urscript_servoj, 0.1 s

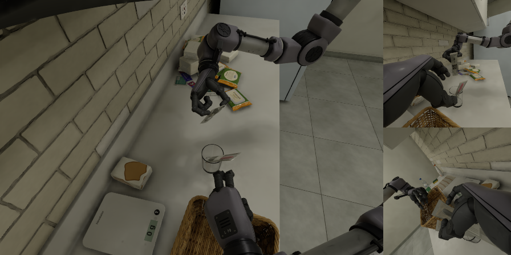R joints 21 -4 87 58 -84 17, 529 -15 1179, -39 84 -38, 92 36 -17, 23, tips 15 20 108, 23 72 109, 5 45 66, -12 42 58, -28 39 53. L joints 40 16 47 85 -103 -63, 529 201 1142, -36 -61 -71, -40 79 -47, 52, tips 15 -13 125, 24 -80 125, 5 -81 126, -11 -40 66, -27 -38 59. Torso joints 734. Base. Camera 648 361 1587, -8 -63 -77, -99 14 -2
servoj([0.3593, -0.0782, 1.5179, 1.0117, -1.4635, 0.2902]) # right
rq_move(195) # right
set_thumb([0.015, 0.020, 0.108]) # right
set_index([0.023, 0.072, 0.109]) # right
set_middle([0.005, 0.045, 0.066]) # right
set_ring([-0.012, 0.042, 0.058]) # right
set_little([-0.028, 0.039, 0.053]) # right
servoj([0.6948, 0.2863, 0.8211, 1.4900, -1.7947, -1.0920]) # left
rq_move(116) # left
set_thumb([0.015, -0.013, 0.125]) # left
set_index([0.024, -0.080, 0.125]) # left
set_middle([0.005, -0.081, 0.126]) # left
set_ring([-0.011, -0.040, 0.066]) # left
set_little([-0.027, -0.038, 0.059]) # left
set_torso([0.734])
set_base([0.000, 0.000, 0.0000])

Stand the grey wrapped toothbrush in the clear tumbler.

servoj([0.3952, -0.0980, 1.3980, 1.1642, -1.4712, 0.1822]) # right
rq_move(235) # right
set_thumb([0.016, 0.025, 0.107]) # right
set_index([0.022, 0.068, 0.108]) # right
set_middle([0.005, 0.044, 0.066]) # right
set_ring([-0.011, 0.041, 0.059]) # right
set_little([-0.027, 0.039, 0.053]) # right
set_middle([0.005, -0.080, 0.126]) # left
set_ring([-0.012, -0.040, 0.066]) # left
set_base([0.000, 0.000, -0.0003])
